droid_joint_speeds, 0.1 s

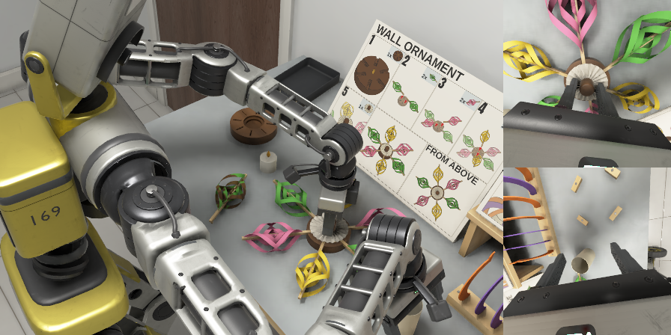R joints 90 93 -96 122 -111 77 -65, 373 -437 134, 28 -18 -94, -96 -14 -25, 84. L joints 78 -17 -95 53 -98 82 -154, 432 -147 44, 0 0 -100, 71 70 0, 35. Torso joints 384. Base. Camera -127 -742 974, 38 61 -70, 85 -53 0

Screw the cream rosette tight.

[0.00, 0.00, 0.00, 0.00, 0.00, -0.01, 0.00, 0.24, 0.01, 0.00, 0.01, -0.01, 0.01, 0.01, -0.01, 0.68, 0.002, 0.000, 0.000, 0.00]
